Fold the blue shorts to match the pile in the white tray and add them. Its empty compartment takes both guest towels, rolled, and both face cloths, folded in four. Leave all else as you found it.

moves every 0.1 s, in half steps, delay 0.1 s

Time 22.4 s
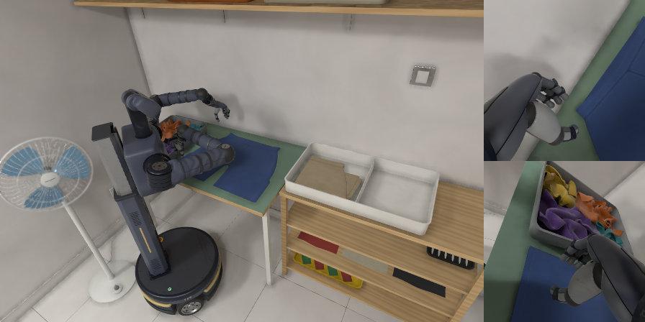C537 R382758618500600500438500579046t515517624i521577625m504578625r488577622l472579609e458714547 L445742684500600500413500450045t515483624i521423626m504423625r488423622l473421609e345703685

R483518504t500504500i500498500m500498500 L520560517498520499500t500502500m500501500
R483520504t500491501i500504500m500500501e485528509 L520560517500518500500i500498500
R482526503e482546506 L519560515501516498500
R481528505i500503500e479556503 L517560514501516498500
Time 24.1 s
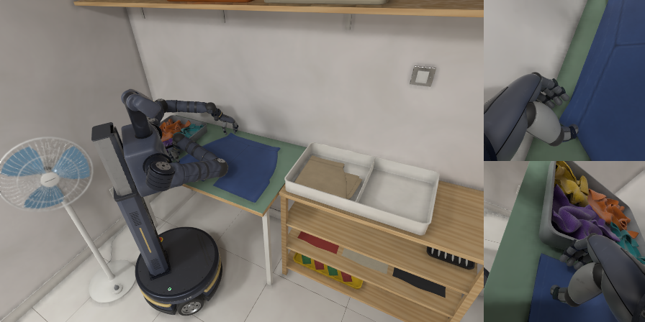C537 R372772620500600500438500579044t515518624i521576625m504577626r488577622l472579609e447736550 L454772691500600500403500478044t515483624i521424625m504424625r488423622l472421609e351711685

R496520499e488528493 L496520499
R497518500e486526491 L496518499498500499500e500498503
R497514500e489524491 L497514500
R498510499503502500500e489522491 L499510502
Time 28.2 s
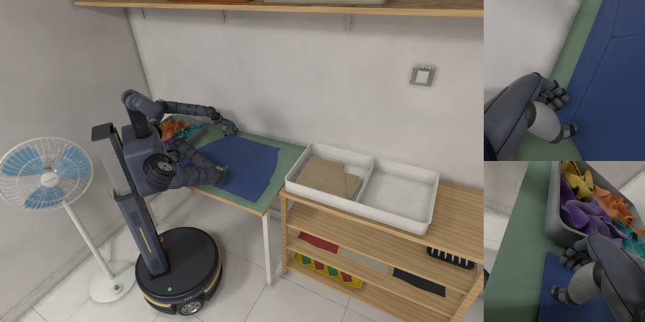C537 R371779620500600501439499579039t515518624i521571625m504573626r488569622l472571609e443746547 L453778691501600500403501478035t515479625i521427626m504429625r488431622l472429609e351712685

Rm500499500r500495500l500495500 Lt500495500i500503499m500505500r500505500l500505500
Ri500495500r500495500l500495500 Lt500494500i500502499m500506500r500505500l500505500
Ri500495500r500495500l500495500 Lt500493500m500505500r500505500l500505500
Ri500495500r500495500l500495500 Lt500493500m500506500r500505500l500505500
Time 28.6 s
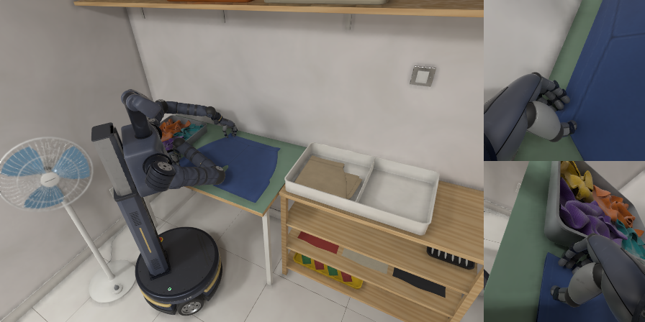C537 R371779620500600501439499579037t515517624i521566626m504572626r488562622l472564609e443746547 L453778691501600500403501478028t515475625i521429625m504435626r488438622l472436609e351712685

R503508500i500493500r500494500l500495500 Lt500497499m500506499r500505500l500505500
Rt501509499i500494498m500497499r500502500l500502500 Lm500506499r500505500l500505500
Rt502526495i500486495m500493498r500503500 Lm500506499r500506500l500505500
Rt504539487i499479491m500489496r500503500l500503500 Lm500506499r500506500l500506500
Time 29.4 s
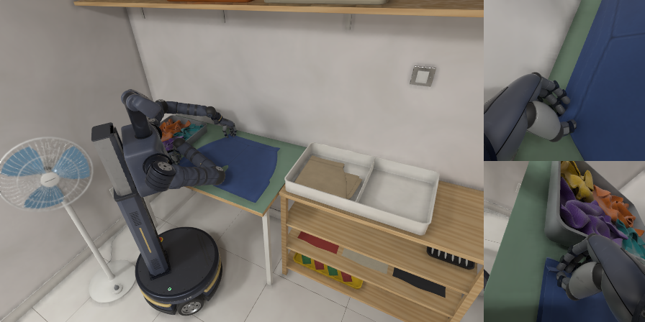C537 R371779620500600501439499579002t516540620i522554623m504560623r488558622l472561609e443746547 L453778691501600500403501478022t515475625i521431625m504444626r487448622l472449610e351712685

Rt504526487i497481492m500492498r500496500l500495500 Lt501490498i500502500m500504498r500494499l500496500
R501508498t505524488i495481492m500492498r500496500l500495500 Lt502474492i500510498m501507496l500491500
Ri496480491r500496500l500496500 Lt504462484i499517495m501510494l500492500
Rt508521489i498479491m500494498r500496500l500496500 Lt504463482i499518494m501511494r500499500l500496500
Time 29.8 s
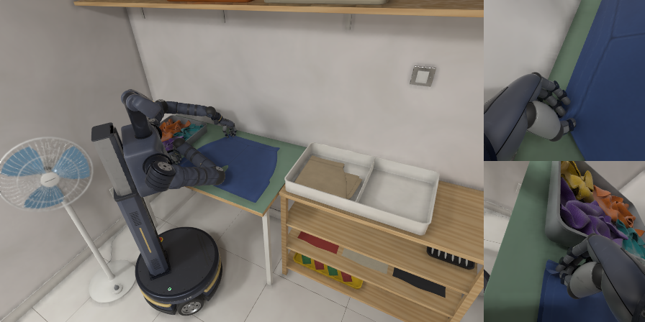C537 R371779620500600501439499579000t512550617i520546622m504555623r488552622l472554609e443746547 L453778691501600500402501478003t516461622i521437624m504448624r487445621l473445609e351712685

Rm500492497r500497500l500497500 Lt502475487i499513495m501511495r500502500l500501500
R503506500t507519489i498486493r500497500l500497500 L499506502i500514495m501512495
R502500501500500500500t503491507i500503503m500499503r500497500l500497500 L502502501t502476487r500503500l500502500
Li499515494m499513494l500502500
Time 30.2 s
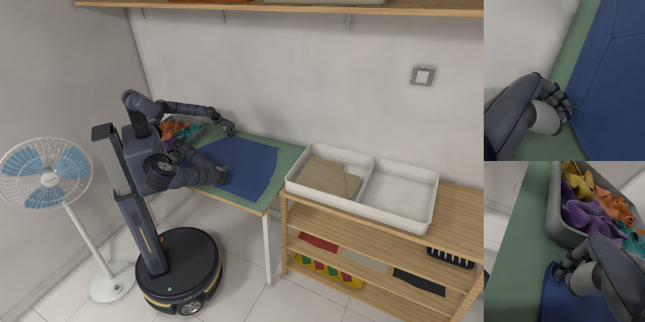C537 R371779620500600501439499579000t512549618i521543622m503554623r488549622l472550610e443746547 L453779691501600500403501478000t519454620i522440624m506449625r487446622l473444609e351712685

Rt504494505m501498501 Lt501475486i498516494m499514493r500503500l500502500
Rt504498503m500495500 Ll500502500
Rt504500502
R500506500m500494500 Lt501475485i500518493m501512494r501502500l500502500
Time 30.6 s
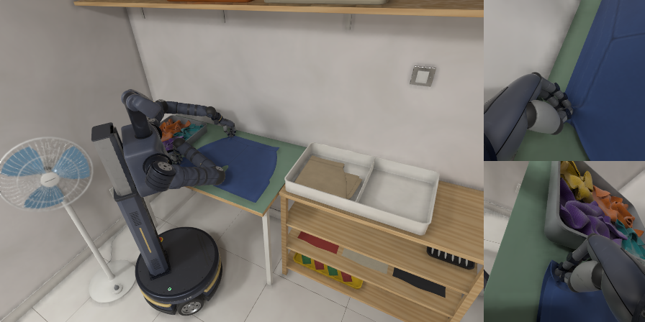C537 R371779620500600501439499579000t511546623i521546624m504554626r488547622l472548610e443746547 L453778691501600500403501478000t519453620i520440624m505452625r487449622l472446609e351712685

Rt504503500i500497499m501497499 Lt501478487
Rt506517492i499489495m501492496 Lt500478487i500519493l500502500
Rt508530483i497482491m502489494 Lt500478487r500501500
Rt508535478i495480489m502486492 Li498520492m502507496
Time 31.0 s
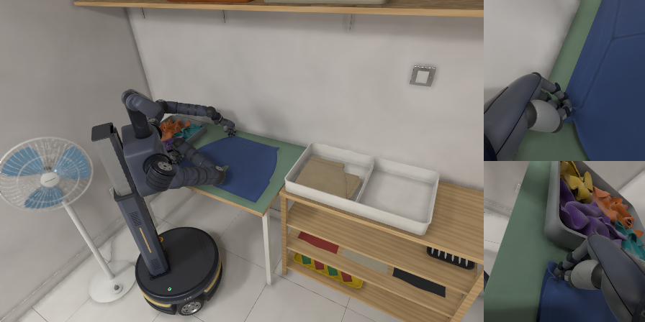C537 R371778620500600502439498579000t512548623i523546624m503553626r488547622l472548610e443746547 L453778691501600500403501478000t521449619i522439625m503457623r488451622l472448609e351712685

Rt507530480i494484491 Lt500477486r500501500l500501500
Rt507529481i496483490m502487493 L498502499r500501500l500501500
Ri497483490 Li499519492
hold
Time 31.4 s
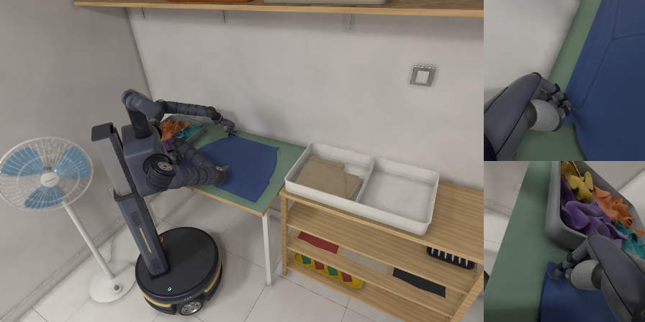C537 R371779621500600502439499579000t513554620i521544623m503551625r488547622l472548610e443746547 L453778691501600500402501478000t517444617i520440625m504460622r488452622l472450609e351712685

Lt503482489l500501500
hold
R501500498 L500500500
R504492495 L503492500t504482488
R507482495 L504482498r500501500
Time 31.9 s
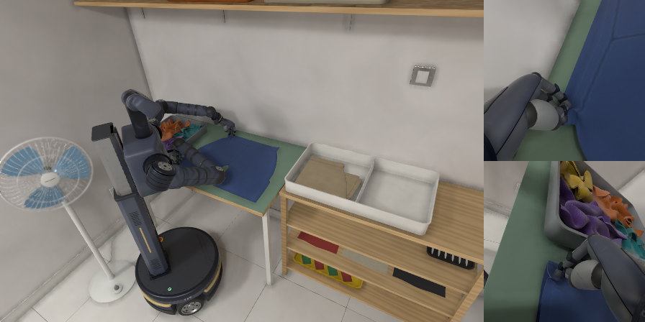C537 R371779621500600501439499579000t513554620i521543623m504552625r488547622l472548610e443746547 L453778691501600500403501478000t516444617i520440625m505461621r488452622l472451609e351712685

R511470493497500500500 L507474495i500521491
R513466490 L509470492
R515466489 L512472492
R517468488 L512476492
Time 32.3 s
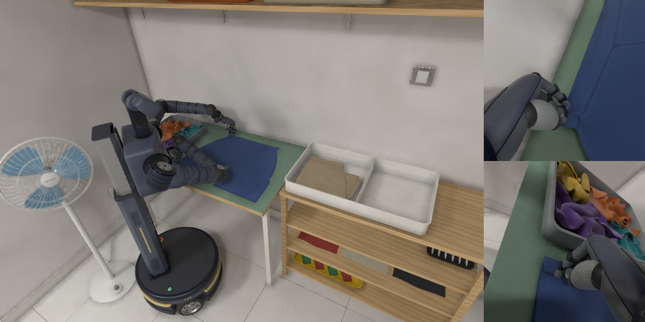C537 R374772619500600500439500579000t513554620i521543623m504552626r488547622l472548610e446743547 L454773690501600500403500478000t516444617i518439625m505462621r488453622l472451609e352711685

R520470488e521480494 L513478490
R521472484t504515492i499493496m501491496r500504500l500504500e531464494 L515480489m500500499r500498500l500499500
R524474483e538452492 L516480490t504483488i502521492m500498499r500496500l500496500
R523478485t503511495i498496496m500493496e532454493 L515484491t503489492i502517494m500496500
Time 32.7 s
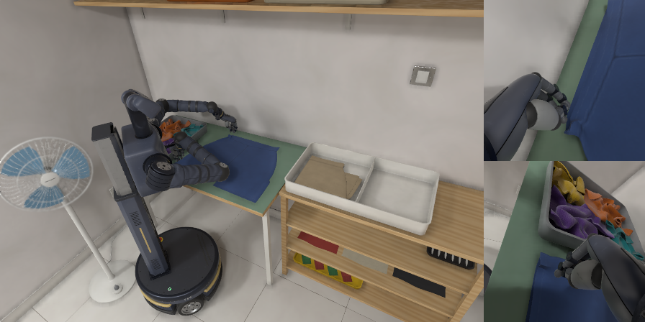C537 R377767616500600500439500579000t514554620i522543623m504552626r488547622l472549609e450739545 L457769688501600500403500478000t516444617i518439625m505461620r488453621l472451609e353711685

R517484488t501505498i497500498m500495497e525464492 L511490493t501496497i501512497m500495502
R510490490t500501500i498502499m500496498e515478494 L505496494t499504500i498507498m499494503
Rt500496502i501502501m501497499e507488498 Lt498511503i499502500m499493504
R501498498t500492503i502504502m501498499 Lt498514505i499499501m499493504
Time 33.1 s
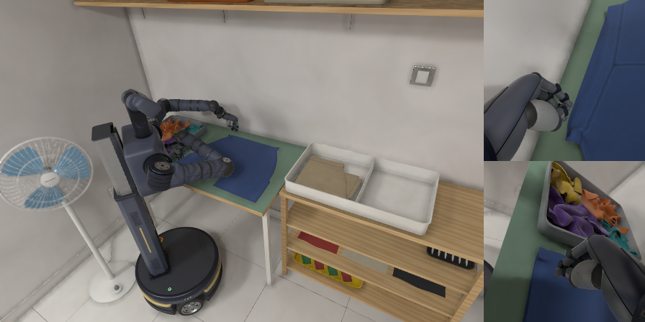C537 R381763613500600500439500579000t513555620i522545622m502552626r488551622l472552610e456731543 L459766687500600500403500478000t517446617i522440625m505458621r488449622l472447609e356711685

Rt499492503m501497499 Lt498512504
Ri502504502 L500500500t498513504i500502501m500496502
Rt498493502 Lt498506502i500507500
R499500502t497490503m501500500r500503500l500503500 L500500500500502500500t499512502i500495500m500485501r500485501l500487500
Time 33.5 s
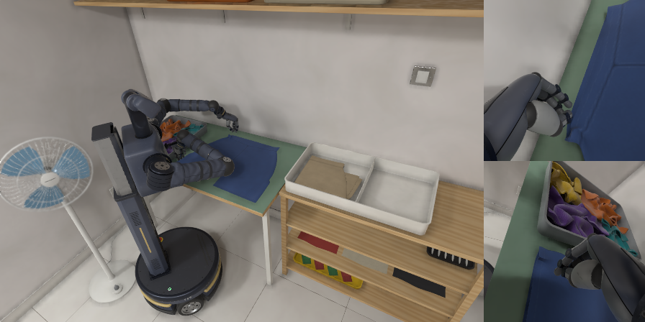C537 R381763613500600500439500579000t514554621i523546622m503552626r488551622l472552610e456730543 L459766686501600500403500478000t515460622i521440627m504451625r488449622l472447609e356711685

R496500505t497476504i503517505m499511501r500510501l498512502 L498500499500506500500t500518501i500483500m500478501r500482500l500480500
R492502506t497464504i505532505m500529501r499528501l499527502 L497500500500510500500t500524501i500477500m500471501r500472500l500477500
R491502508t496459504i504535503m499530501r500529500l500530500 L494500501500514500500t500523500i500477499m500481500r500481500l500479500
R491504511t499470500i499525499m501518499 L493502499500516500500m500485499r500487500l501486500
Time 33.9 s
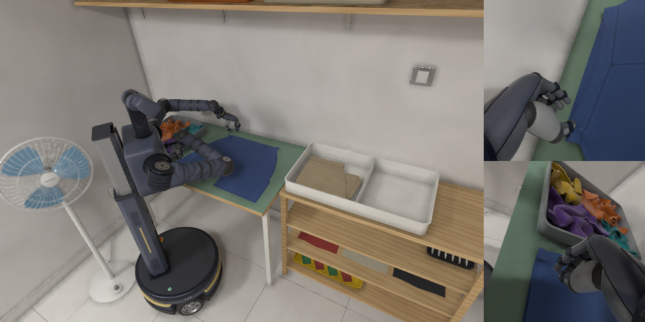C537 R381763614500600500439500579011t512536624i526561627m502563627r487562623l470566612e455730544 L459766686501600500402500482035t515478624i522427627m504429626r488430622l472428610e355711685

R491504511503500500500t501483499i497514498m501511498r501512499l502511497 L493502499500516500500m500492499r500491499
R490506510t502492499i497506499 L494502501500518500500t501502500i499498499l501497500
R491508508t502497500i497502500l501503499 L494500501500518497500r500496500l500496499
R491508508t502499500i498500500 L494502501500516497500
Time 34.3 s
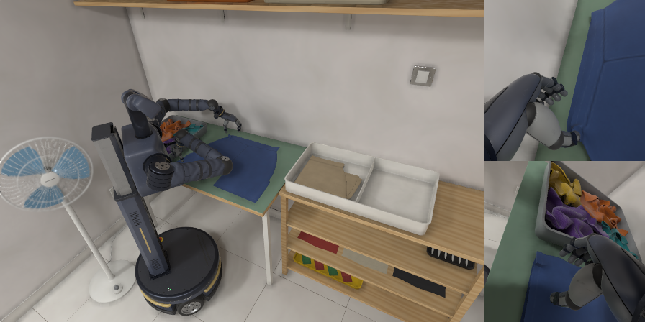C537 R378764617500600501439499579065t512507624i525587626m503586625r488586622l472588609e453731547 L458767686501600500400501496064t515493624i521414626m504414625r488414621l473413610e354711685

R494508508502500501500t502500500i498500500 L494502501500516500500t500500501
R495508506m501500500 L497502500500518500500
R495510506 L498504499501518498500
R493510505 L496506499500516500500
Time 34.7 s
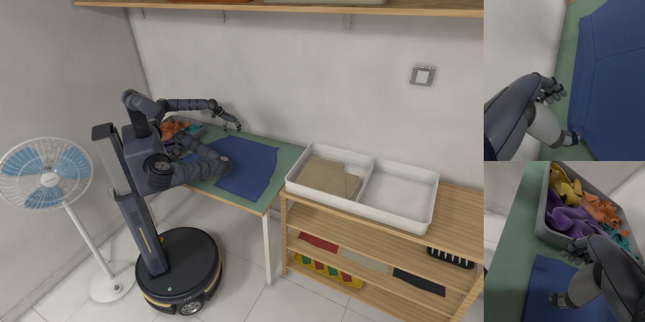C537 R377766618499600501439498579066t514507624i522587626m504587625r488587622l472589609e452732548 L457767687502600500400502509065t515493625i521414625m504414625r488413622l472411609e354711685

R495512503 L496504499498516499500
R497512503502498501500t501500500i499500499 L497504500498514499500
R497512503 L497508500500510500500
R499514502 L497512497
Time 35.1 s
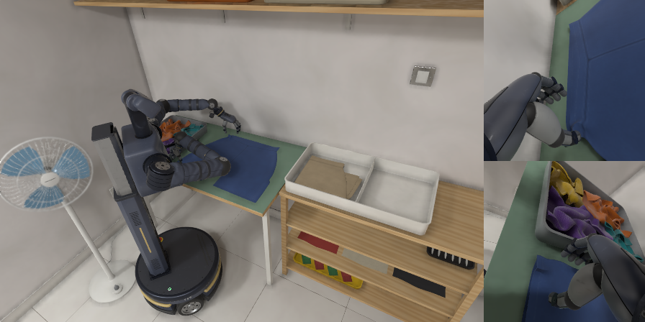C537 R376768619499600502438498579065t514507624i522587626m504587625r488587622l472589609e451733548 L456768687502600499402502519064t515493625i521413625m504414625r488413622l472411609e354712685

R497516503 L497514497
R499520502 L497518500
R499522502e491522495 L497522500
R499524502e488530493 L498524499
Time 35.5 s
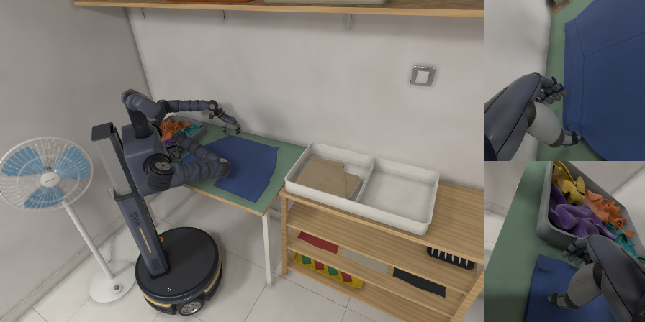C537 R375772620499600502438498578065t515507624i521587625m504587625r488587622l472589609e450737547 L455772687502600499402502521064t515493625i521413625m504414625r488413622l472411609e354713685

R499524502e486532491 L498526499
R500522500e488530490 L498524499
R500516500e488528490 L500518500
R500510500e491520492 L500510500
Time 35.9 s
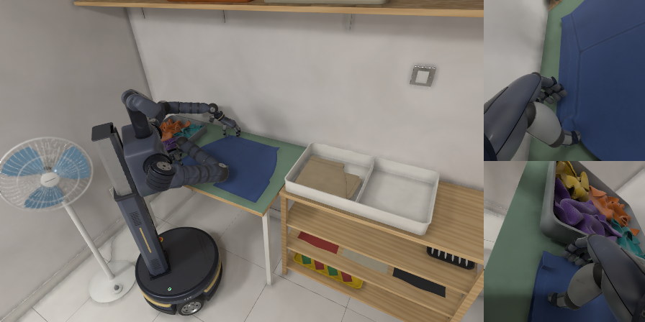C537 R375777620499600502438498578065t515507624i521587625m504587625r488587622l472589609e448742545 L455777686502600499402502521064t515493625i521413625m504414625r488413622l472411609e354714684

hold
hold
L500502500
Lt500500499
hold
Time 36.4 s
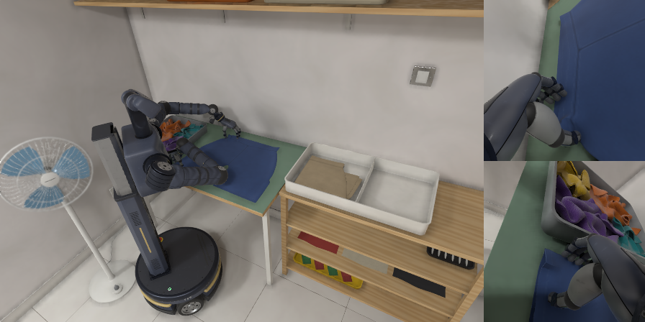C537 R375778620499600502438497578066t515507624i521587625m504587625r488587622l472589609e446744545 L455778687502600499402502521065t515493624i521413625m504413625r488413622l472411609e354715684

hold
Lt500499500
hold
R500502500 L501502498
R500506500 L501504498
R500508500 L500504500
R501508498 L500506500
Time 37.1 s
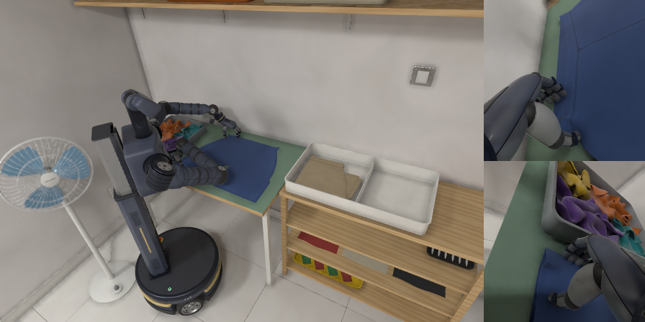C537 R375779620499600502438497578066t515506624i521587625m504587625r488587622l472589609e446744545 L455778686502600499402502521065t515494624i521414625m504414625r488413622l472411609e354715684

R501510498 Lt500498501
Rt501501501 L500508500i501500500
R503508500
hold
L500510500t501498500
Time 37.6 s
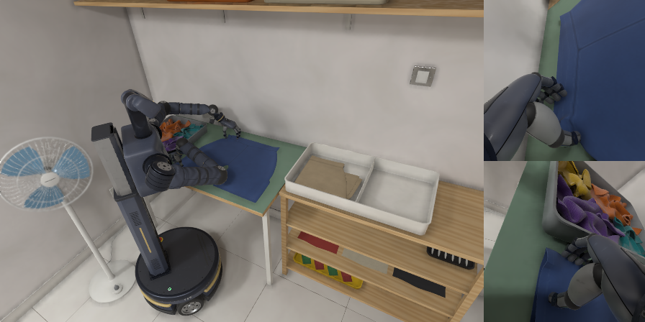C537 R375779620499600502438498578065t514507625i521587625m504587625r488587622l472589609e446744545 L455778686502600500402502521065t515494625i521414625m504414625r488413622l472411609e354715684

R503508500
Rt502501500 Lm500499501
hold
Lt501497500i500500501
Rt502500500
hold
Rt501508500i500491500m500492500r500493500l500492500 L501510498t500492500i500507500m500508500r500507500l500509500
R504506498t501512500i500487500m500488500r500489500l500488500 L504510498t500488500i500509499m500512500r500512500l500513500
R507508495i500487500m500488500r500488500l500489500 L506508499m500512500r500512500l500512500
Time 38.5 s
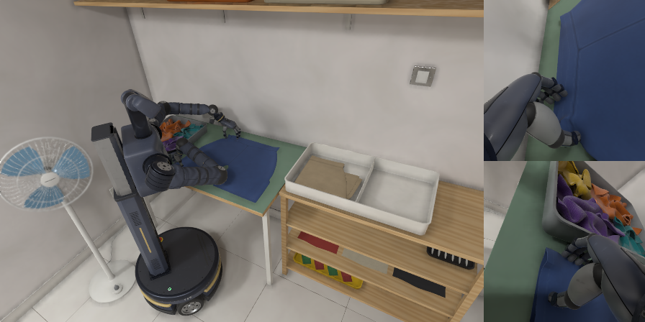C537 R375779620499600502438498578060t514508624i521582625m504583626r488583622l473584610e446744545 L456778686503600499402503521061t515492624i521416626m504416626r488417622l473416609e355715684

R507508495t501502500i500488500m500488500r500488500l500489500 L506508499t501501500i500511500m500513500r500512500l500512500
R505508497t500498500i500488500m500487500r500487500l500488500 L506508499i500512500m500513500r500513500l500512500
R505508497i500489500m500487500r500488500l500489500 L503510500i500512500m500510500r500512500l500511500
R507508495t501505500i499500500m500500499r500496500l500496500 L503510500t501499500i500510500m500501499r500503500l500502500
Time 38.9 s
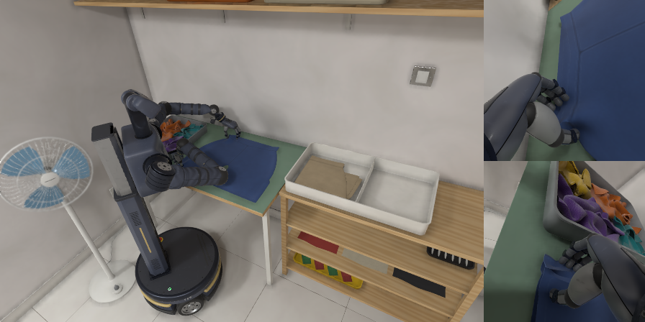C537 R376779619499600502438498578042t515512624i521569625m504570626r488569622l472571609e447744544 L457778686503600499402503521049t514491624i521426626m504427626r488431622l472430609e356716684

R508508494t501512499i500499499m500500498r500498499l500498500 L503508500t501492500i500501500m500502499r500500499
R508508494t501515499i500497499m500499499r500498499l500498500 L503508500t501486499i500502498m500504498r500499500l500499500
R505508494t501512499 L506508499t501484499i500503498m500505499r500501500l500501500
R504508495t501510499m500497500l500498500 L506508499i500504499m500505499r500502500l500502500
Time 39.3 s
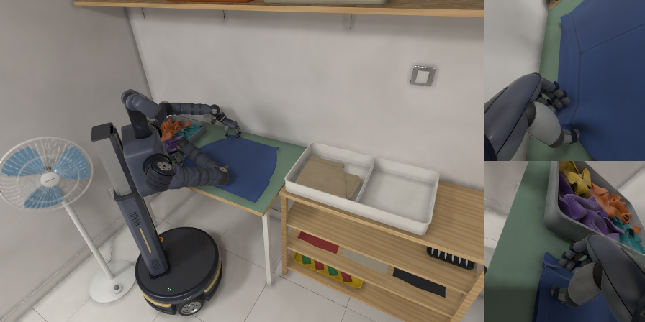C537 R377779618499600502438498578032t515519624i521565625m504567625r488563621l472565609e448744542 L458778686503600499402503521042t515489624i521433625m504430625r488435621l472433609e357716684

R505508497t501508499i500496500m500495500r500496500l500497500 L506506499t501488499i500504500m500504500r500503500l500502500
R507508495t501508499m500495499l500497500 L508506499t500488499m500504500r500503500l500503500
R507508495i500496499m500495499r500496500l500497500 L508506499t500489499i500504500m500504500r500503500l500503500
R507508495t501507499i500496499m500495499r500496500l500497500 L508506499t500489499i500503500m500504500r500503500l500503500
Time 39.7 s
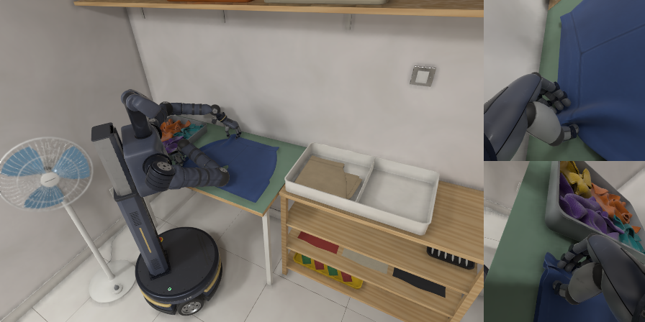C537 R378779617499600502438497578021t515526623i521560625m504564625r488560621l472561609e449745541 L459778685502600499402502521032t516483624i521437624m504435625r488438622l472436609e358716684

R505506494l500497500 L508506499t500489499i500503500m500504500r500503500l500503500
R505508494m500496500 L508506499t499489498i500503499m500504499r500503500l500503500
R505508494t501505500i500497500r500498500l500498500 L511506499t499488498i500503500m500504500r500503500l500503500
R505508494m500496500r500498500l500498500 Lt499488498i500503500r500503500l500503500
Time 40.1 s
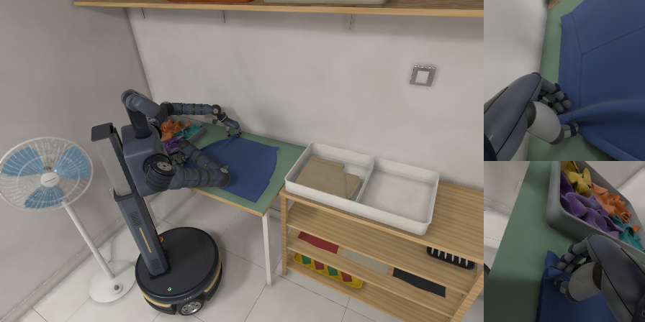C537 R378779616499600503438497578013t515531623i521557624m504560625r488556622l472558609e450745540 L460778685502600499402502521025t517480624i521441624m504439625r488442622l472440609e359716684

Rt501504499i500496499m500495499r500497500l500497500 L507504501m500502500
Rt501505499i500496499m500494499r500496500l501497500 L506504499t499489498i500502500m500502500r500503500l501503500
Rt501503499l501497500 Lt499489498i500502500m500502500
Rt501501500i500498500 Lm500503500r500502500l500503500
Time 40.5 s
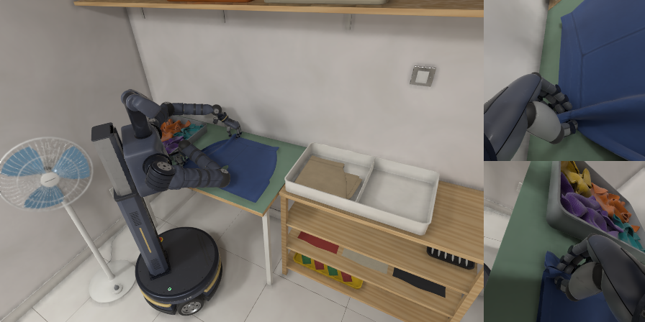C537 R379779616499600503438497578008t515534623i521555624m504558625r488554622l472555609e450745539 L461778685502600499402502521017t517476624i521445624m504443624r488445622l472443609e360717684

Rt501500500r500498500 Lt499490498i500502500r500502500
Rt500499501l500499500 Lt499492499i500502500m500503500r500503500l500502500
Ri500499501r500498499 Li500502500l500502500
Rt500498501m500497500 Li500502500m500503500r500503500l500502500
Rr500498499l500499500 Lt499495499l500503500
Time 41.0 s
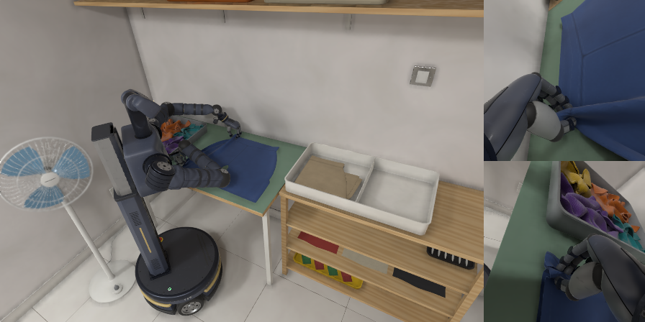C537 R379779616498600503438497578008t515533623i521555625m504557625r488552622l473553609e450745539 L461778685502600499402502521010t517471624i521447624m504445625r487449622l472447609e360717684

Rt501499501i500499500m501497500r500497500l500498500 Lt499496499r500503500
Rt501501500i500498499m501496499
Rt501505499i499496499m501495499r500497500l500498500 L499504502t499491498i500503499m501504499
R505508497t501511497i499493498m500494498 L499502502t500486496i499505498m501505498r500501499l500501500
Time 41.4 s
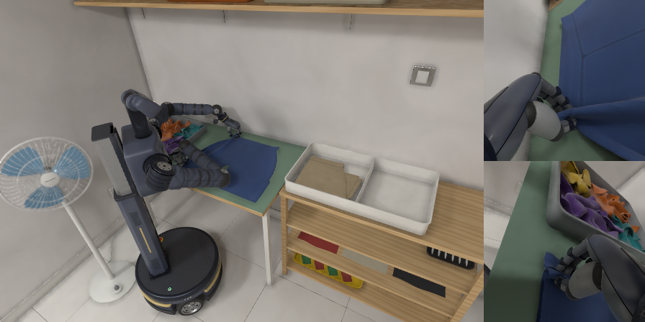C537 R379779616498600503438497578007t515533624i521554625m504556626r487550622l473551609e450745540 L461778685502600499402502521010t517472624i521448624m504446625r487451622l472449609e360717684

Rt502513496i499492497m500493497 Lt500485496
R504506498t502513496i500492497r500498499l500499500 L502502501i500505499
Lm500504499r500501500
Lt500487497m500505499l500501500
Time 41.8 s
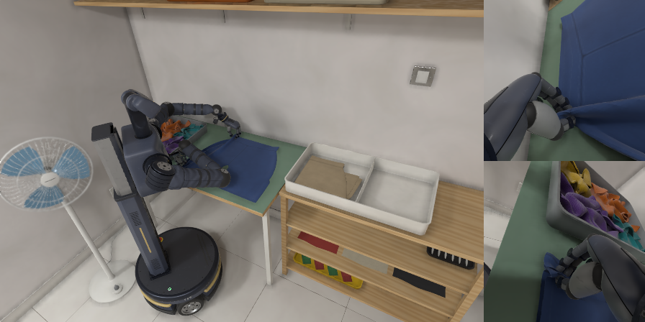C537 R379779616499600503438497578003t514535623i521552625m504554625r487548622l472549610e450745539 L461778685502600499402502521005t517469624i521450624m504448625r487452622l472450609e360717684

Ri499492497 Lt500486496i499505498
Li499506498m500505498
R501506498m501494498 L502502501t500485496m500506498
hold
Li499507498
Rt502512496 Lt500484496
Lm501506497
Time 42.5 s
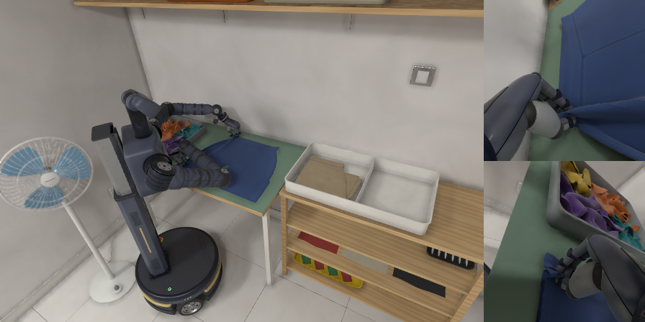C537 R379779616499600503438497578003t514535623i521552625m505553626r487548622l472549610e450745540 L461778685502600499402502521004t516469625i520451625m504449626r487452622l472451609e360717684

Lt500483495i500508497
L502502501m500507498
R503498497498502499500 L502496501
R503488497496502499500 L502488501502500501500t500482495
R500474497496502499500 L502476501i499508497m501507497
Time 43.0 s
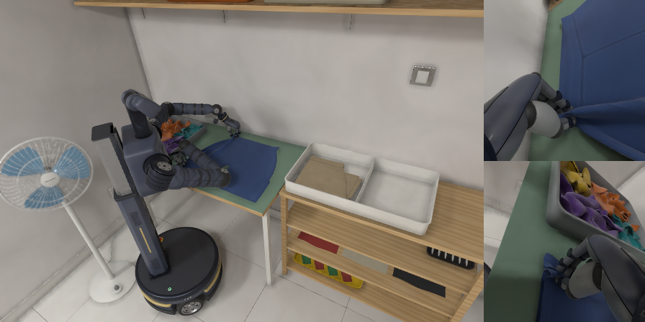C537 R379778615499600502438498579002t514535623i521552625m505553626r487548622l472549610e450745540 L461777685502600499402502521003t516469625i521451625m503451626r487453622l472451609e360717684

R500462497496502499500 L503468500500498503500i499509497
R501458496 L503468500t500481494
R504458495 L504470498502498501500i499509496
R508460494e516468506 L505472497502498501500
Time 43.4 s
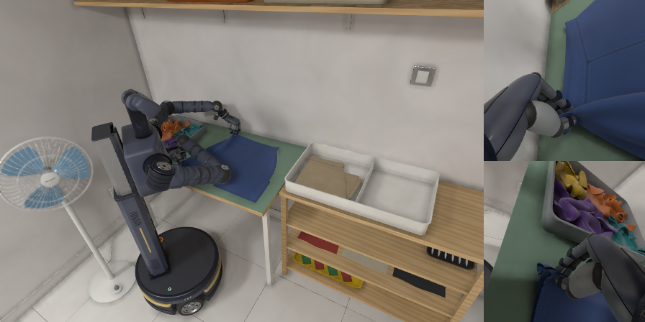C537 R380770615500600500439500579002t514535623i521552625m505552625r487547621l472549610e451741542 L462771685500600500402500520002t517469625i522451625m504452626r487453622l472451609e360715684

R510460490e526448506 L508472496
R515460489e530442501 L509474495500498500500
R517462486e529444496 L509478492500496500500
R516470487e525448495 L508482494
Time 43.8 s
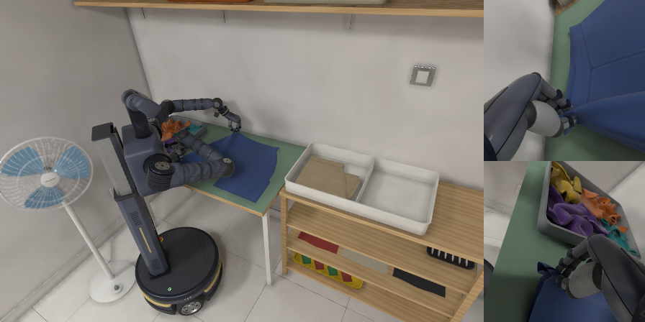C537 R383761612500600500439500579002t514535623i521552625m505552625r487547621l472549610e458729542 L464765684500600500402500518002t517468625i522451625m504452626r487453622l472451609e362713684

R512480492e521458494 L507488495500498500500
R507490495e508482496 L504492498
Re504492498
hold
